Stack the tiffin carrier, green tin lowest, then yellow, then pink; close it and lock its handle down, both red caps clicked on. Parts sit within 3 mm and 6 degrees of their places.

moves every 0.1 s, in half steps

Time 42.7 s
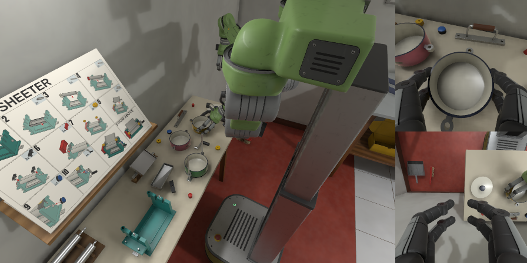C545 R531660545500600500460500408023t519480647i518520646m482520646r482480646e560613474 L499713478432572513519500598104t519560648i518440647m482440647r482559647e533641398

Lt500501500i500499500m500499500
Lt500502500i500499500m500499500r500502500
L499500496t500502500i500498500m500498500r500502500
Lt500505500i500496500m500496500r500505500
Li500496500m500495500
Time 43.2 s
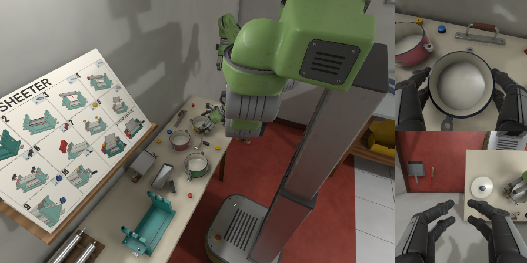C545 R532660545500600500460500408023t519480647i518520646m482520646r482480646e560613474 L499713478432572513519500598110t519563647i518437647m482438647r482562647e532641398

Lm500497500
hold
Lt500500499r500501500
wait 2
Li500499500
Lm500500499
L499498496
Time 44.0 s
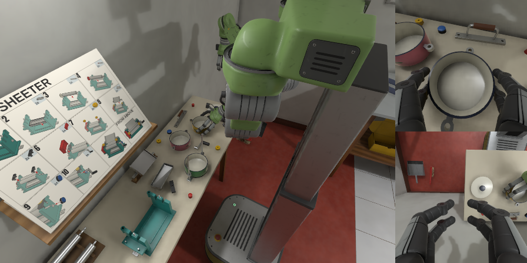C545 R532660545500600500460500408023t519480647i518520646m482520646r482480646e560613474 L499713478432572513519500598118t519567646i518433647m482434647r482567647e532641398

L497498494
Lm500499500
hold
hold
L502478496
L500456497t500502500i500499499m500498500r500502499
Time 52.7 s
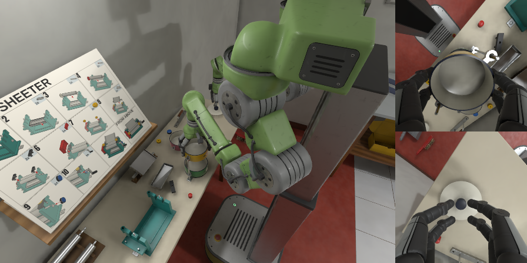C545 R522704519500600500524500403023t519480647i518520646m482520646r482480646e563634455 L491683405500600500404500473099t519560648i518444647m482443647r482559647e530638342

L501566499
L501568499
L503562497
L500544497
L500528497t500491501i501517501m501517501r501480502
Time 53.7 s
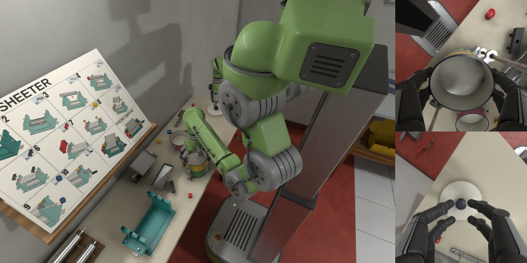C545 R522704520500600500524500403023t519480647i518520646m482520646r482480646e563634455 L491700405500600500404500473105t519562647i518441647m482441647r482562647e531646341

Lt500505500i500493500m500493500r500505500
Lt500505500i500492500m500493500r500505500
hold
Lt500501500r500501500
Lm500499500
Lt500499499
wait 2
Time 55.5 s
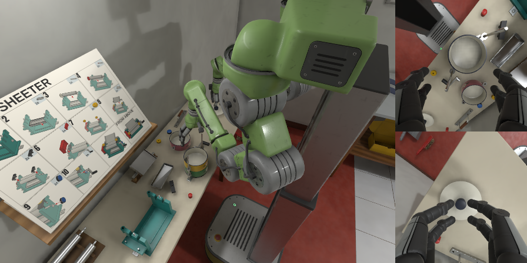C545 R522704519500600500524500403023t519480647i518520646m482520646r482480646e563634455 L492676416500600499403500476122t519569646i518431647m482431647r482569646e525636352

L480552586503500500500
L458536584503496500500
L439526578
L423524567
L421532556504498502500
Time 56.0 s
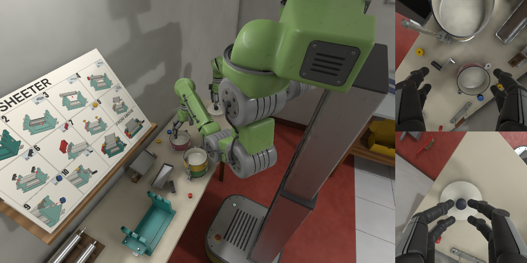C545 R522704520500600500524500403023t519480647i518520646m482520646r482480646e563634455 L480689440501600499403501475122t519569646i518431647m482431647r482569646e514639373

L430540545
L454542527
L478536512
L493522501
hold
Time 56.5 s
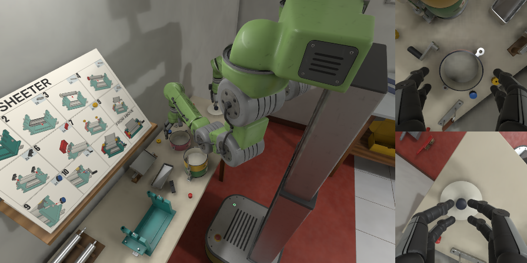C545 R522704520500600500524500403023t519480647i518520646m482520646r482480646e563634455 L469698448500600500403500475122t519569646i518431647m482431647r482569646e507639381

hold
L501500499500500500500
hold
hold
L499516499
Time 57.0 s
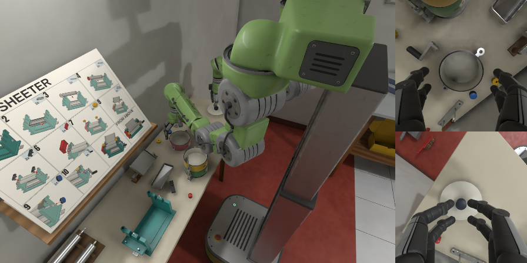C545 R522704520500600500524500403023t519480647i518520646m482520646r482480646e563634455 L469699448500600500403500475122t519569646i518431647m482431647r482569646e507640381

L500534497
L500544497
L500546497t500496500i500502500m500503500r500497500
L500542497t500490500i500508500m500508500r500491500
L501534499t500487500i500511500m500512500r500488500
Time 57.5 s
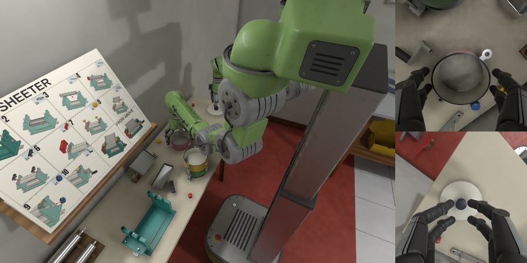C545 R522704520500600500524500403023t519480647i518520646m482520646r482480646e563634455 L469710448500600500403500474115t519564646i518434647m482434647r482566647e507642381

L501520499i500511500m500511500r500488500
Lt500496501i500509500m500504500r500495500
Lt500504501i500503501m500504501r500496501
Lt500498502i500512502m500514502r500487502
Lt500490502i500521502m500523502r500477502
Lt500486502i500524501m500525501r500473501
hold
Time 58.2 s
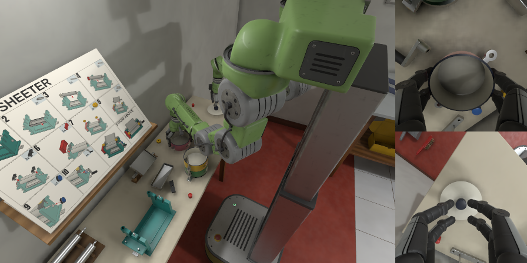C545 R522704520500600500524500403023t519480647i518520646m482520646r482480646e563634455 L469713448500600500403500475100t519559648i518443647m482443647r482559647e507643381

L500496497
L502480496t499488501
L502458493503498503500
L500434480504498504500
L502416465507498504500
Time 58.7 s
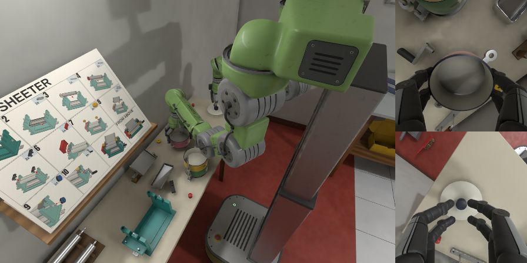C545 R522705520500600500524500403023t519480647i518520646m482520646r482480646e563634455 L469702445498600503404499474100t519559648i518443647m482443647r482558647e509642378

L504416444510498504500
L505422427510498504500
L509426420508500506500
L515428420507500504500
L520430420511500506500
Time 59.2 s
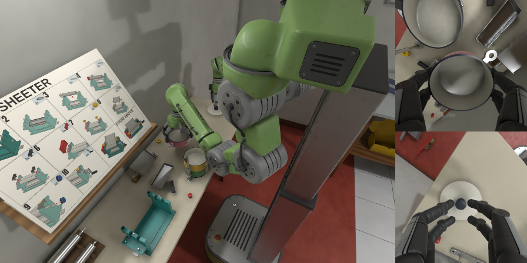C545 R522704519500600500524500403023t519480647i518520646m482520646r482480646e563634455 L471681426493599513404497472100t519559648i518443647m482443647r482558647e518642360

L529432423514500506500
L544436430504500502500
L557438438490500496500
L566446448482502490500
L566458456478502488500
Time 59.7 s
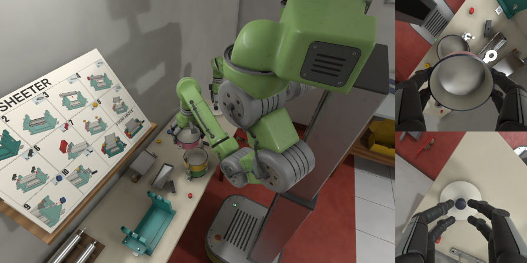C545 R522704519500600500524500403023t519480647i518520646m482520646r482480646e563634455 L483666410494599512404497473100t519559648i518443647m482443647r482558647e528635346

L547480471479502490500
L527498482483502491500
L513504490
hold
hold
hold
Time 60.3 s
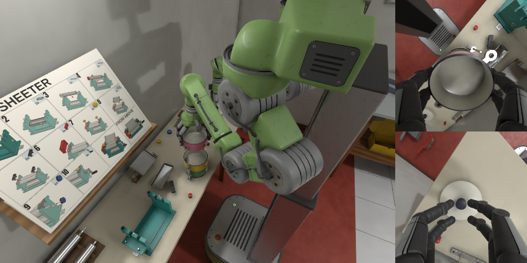C545 R522704520500600500524500403023t519480647i518520646m482520646r482480646e563634455 L490664406500600500403500474100t519559648i518443647m482443647r482558647e529628344

L503516497
L504534499
L504540499
L501540499
L501534499
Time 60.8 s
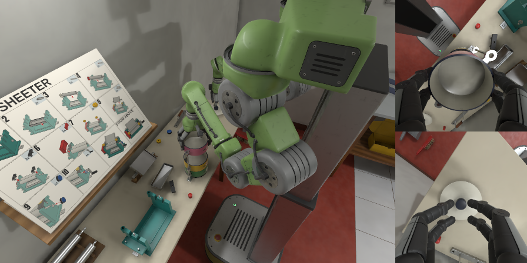C545 R522704520500600500524500403023t519480647i518520646m482520646r482480646e563634455 L491672406500600500403500474100t519559648i518443647m482443647r482558647e529634343

L501526499
L502528496
L502536496
L501544499
L501552499
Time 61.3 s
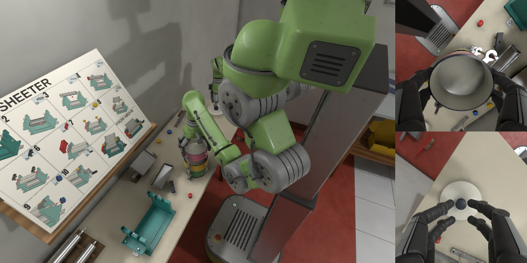C545 R522704519500600500524500403023t519480647i518520646m482520646r482480646e563634455 L491681405500600500403500474100t519559648i518443647m482443647r482558647e530640342

L501542499
L500524497t500491501i500517501m500518501r500480501
L502510496t500497501i500506501m500506501r500493501
L503502497t500501500i500499500m500499500r500501500
Lt500501500i500499500m500499500r500501500
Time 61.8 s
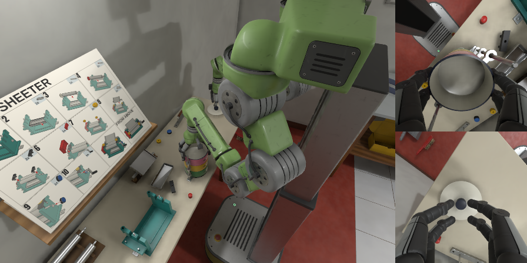C545 R522704519500600500524500403023t519480647i518520646m482520646r482480646e563634455 L491689406500600500403500474102t519560648i518442647m482441647r482559647e531643342

Lt500502500i500498500m500499500r500502500
Lt500502500i500498500m500498500r500502500
Lt500506500i500494500m500494500r500506500
Lt500505499i500494500m500493500
Lm500495500
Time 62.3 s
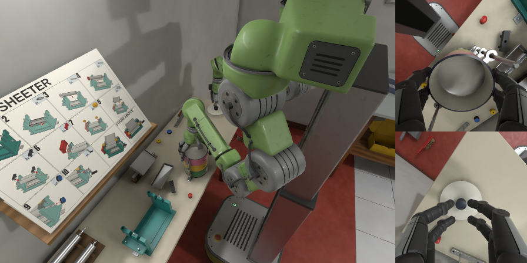C545 R522704520500600500524500403023t519480647i518520646m482520646r482480646e563634455 L491689406500600500403500474114t519566647i518436647m482435647r482565647e531643341

hold
Lr500501500
hold
Li500499500
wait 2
R501512499 L501480499
R499526499 L501456499
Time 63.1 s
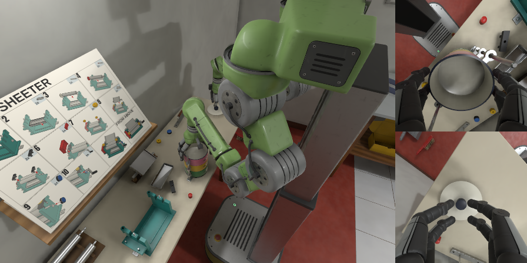C545 R522706519500600500524500403023t519480647i518520646m482520646r482480646e563634455 L491687406500600500403500474118t519567647i518433647m482433647r482567647e530643342

R499530499 L501434499501498499500
R501532499t500503500i500498500m500498500r500502500 L500418497503496500500
R501528499t500505500i500495500m500495500r500504500 L500418494511490503500
R501522499t500505500 L500428492521484508500
R502512496t500505500i500495500m500495500r500504500 L499438487525480509500
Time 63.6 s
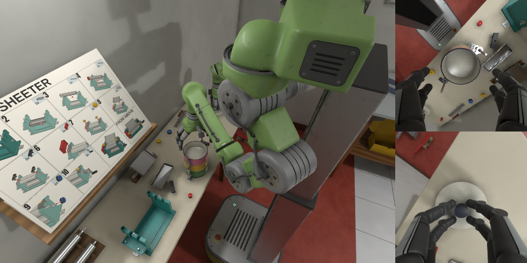C545 R521714520500600500524500403016t519484647i518516647m482517646r482483646e562637456 L491667405497600509406500467118t519567647i518433647m482433647r482567647e532636340

R500502497t500505500i500495500m500495500r500504500 L499446484525478509500e525502471
Rt500505500i500495500m500495500r500504500 L498452486524478510500
Rt500505500i500495500m500495500r500504500 L492458486522478512500
Rt500505500i500495500m500495500r500504500 L482470487521478513500
R501498499t500505500i500495500m500495500r500504500 L472486485517476515500
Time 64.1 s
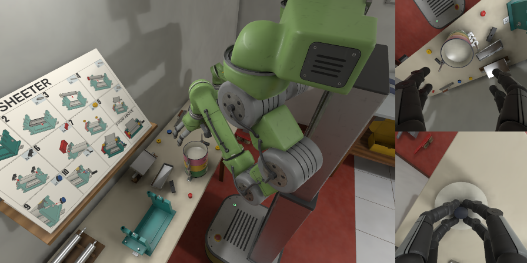C545 R521714520500600500524500403003t519491647i518510647m482510647r482488646e562637456 L488655402482594529415500448118t519567647i518433647m482433647r482567647e538639333

R499482496t500505500i500495500m500495500r500504500 L459502483515474516500
R493460490i500495500m500495500r500505501 L447516482512474516500
R479438473500498500500t500503498i500496498m500496498r500503499 L435532481510474516500
R467428454t500509496i500488494m500488494r500511495 L428546480507472519500
R456430437t499514492i500480489m500481489r500518489e501474472 L424552476504474516500
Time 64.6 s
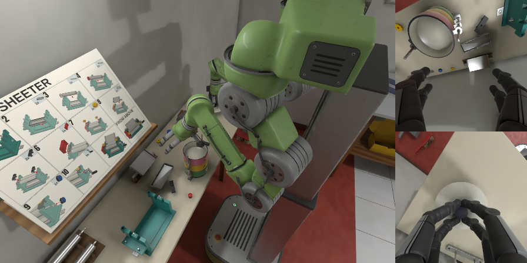C545 R517703514500600500524500403000t519494647i518507647m482507647r482492647e563634452 L471661398460586532431495428118t519567647i518433647m482433647r482567647e543647332

R448438428t499516492i500477488m500478488r500521489 L423552471501478513500
R445446422i500478488r500519490 L425550461498482510500
R445450419m500481490 L429544449496488507500
R450452415499498501500 L438534432494496500500
R455452413 L448524417493502496500
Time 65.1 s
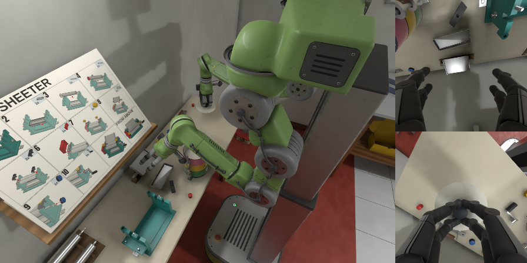C545 R503688493500600501525501403000t519495646i518506646m482504645r482493645e563630444 L451673385451584525442490419118t519567647i518433647m482433647r482567647e546651340

R460452408 L458512407492510491500
R464454407 L470504402490516487500
R468454406 L478498399490516487500
R474454403499498499500 L484494399493516490500
R478456402e499500484 L490492399496514493500
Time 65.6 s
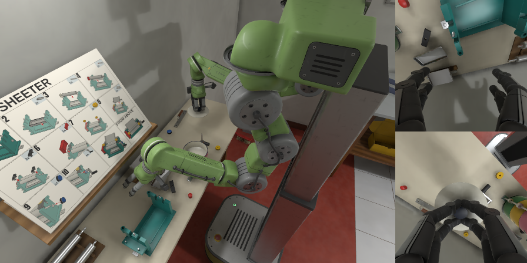C545 R493675468500600501526501403000t519495646i518506646m482504645r482493645e564626439 L443675359463589525430491429118t519567647i518433647m482433647r482567647e535651350

R484458402499498501500e498504486 L494494398497512494500e474496502
R487462399499496501500 L498494397499510499500e455494493
R491466398497496500500 L501494397501508499500
R495470394499494499500 L502494398503506500500
R498474394499492499500e493500484 L504494400504504504500
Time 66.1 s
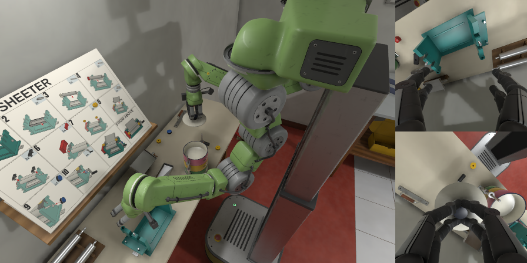C545 R489665440500600501529501404000t519495646i518506646m482504645r482493645e563625435 L442673331467589530424493435118t519567647i518433647m482433647r482567647e523649347

R503480393497492500500 L505494401506502506500
R504486394497492500500 L509494408507502507500
R508492398499490501500 L509494428506502506500
R509498405499490501500 L507496452504500504500
R507506429497490500500 L505496476
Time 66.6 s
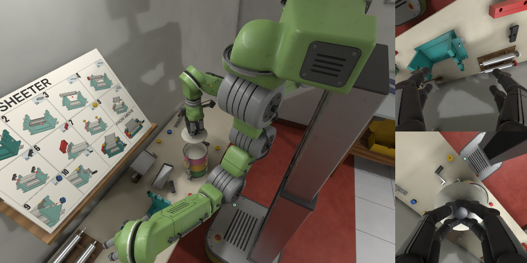C545 R490662411499600501537501407000t519495646i518506646m482504645r482493645e561626430 L443672309462585536423493436118t519567647i518433647m482433647r482567647e516646338

R505512459499492499500
R503508483
hold
hold
hold
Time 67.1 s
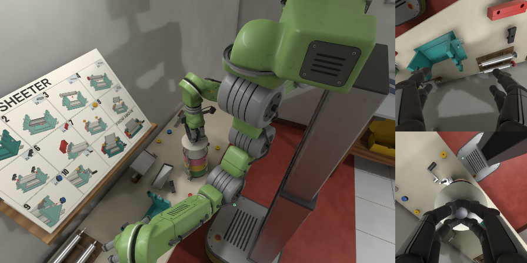C545 R491664405500600500540500409000t519495646i518506646m482504645r482493645e560627428 L443672308462585536423493436118t519567647i518433647m482433647r482567647e516646338

hold
hold
R503500503 L503498503
L504498504
hold
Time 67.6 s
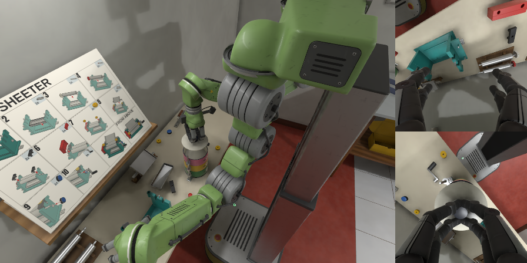C545 R491664406500600500540500409000t519495646i518506646m482504645r482493645e560627428 L443672308462585536423493436118t519567647i518433647m482433647r482567647e516646338

hold
hold
R503514500504498499500
R503530500506498497500e497506497
R503540500503500497500e501508499
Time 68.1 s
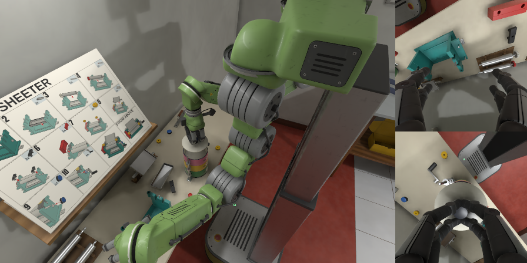C545 R491668406501600503541502409000t519495646i518506646m482504645r482493645e560628428 L443672309462585536423493436118t519567647i518433647m482433647r482567647e516646338

R503546500501500499500e504514502
R504544502
R503536500
R503526500
R503516500i500479489
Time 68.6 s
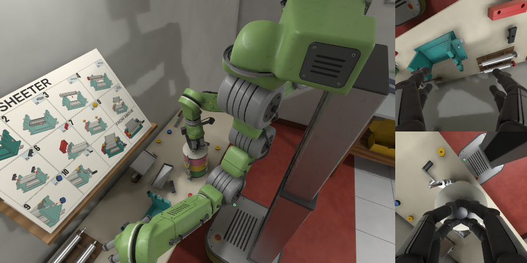C545 R491679405502600503541502409000t519495646i518506646m482504645r482493645e561633428 L443672309462585536424493436118t519567647i518433647m482433647r482567647e516647338

R501506501t499507495i500487493m500489494r500511494
Rt499494499i500502498m500504499r500497499
Rt499485500i500513500m500515501r500487501
Rt499485501i500515501m500516502r500486502
Rt500487501i500515502m500515502r500486502
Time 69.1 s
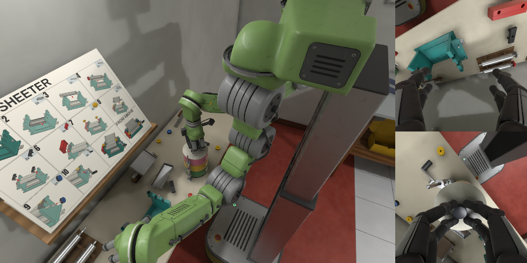C545 R491680406502600503541502409015t518483646i518515646m482515646r482485646e561633428 L443672309462585536423493436118t519567647i518433647m482433647r482567647e516647338

Rt500495501i500507501m500507501r500493501
Rt500499500i500502500m500505500r500498500
Rt500501500m500503501r500501500
Ri500499500
Rt500501500
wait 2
R503482500t500496500i500504500m500507501r500496500
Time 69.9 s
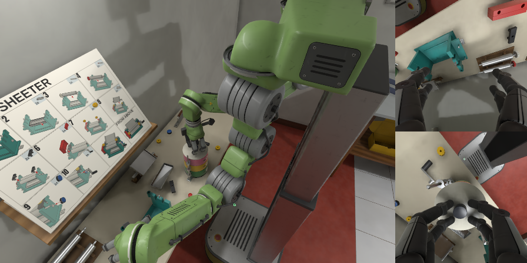C545 R491679406502600503541502409025t518479647i518521647m482521646r482479647e561633428 L443672309462585536423493436118t519567647i518433647m482433647r482567647e516647338

R501462504t500498500i500502500m500506501r500498500
R492454527503496503500i500502500m500502500
R483458555503492506500m500498500
R474480577501490507500m500497499
R471506591503488506500
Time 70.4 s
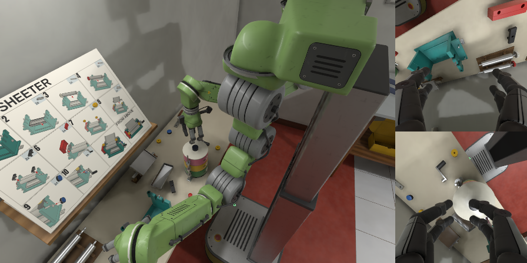C545 R487670416498600504546504411029t518477647i518523647m482524647r482477647e560629430 L443672309462585536423493436118t519567647i518433647m482433647r482567647e516647338

R469520595503486506500
R471524597503484506500
R474526597506482506500
R478526598508478506500
R483526599508474506500
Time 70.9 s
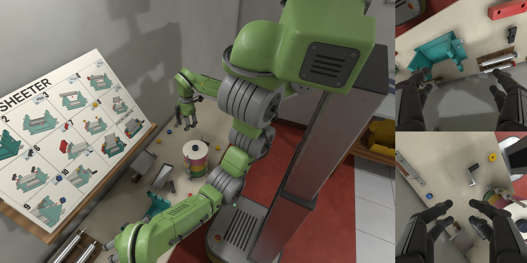C545 R479677443493600507560509420029t518477647i518523647m482523646r482477647e558631435 L443672309462585536423493436118t519567647i518433647m482433647r482567647e516647338

R486526599508472506500
R486526599510470507500
R488528600510470507500e495504518
R488526600508472506500
R489526599507472507500
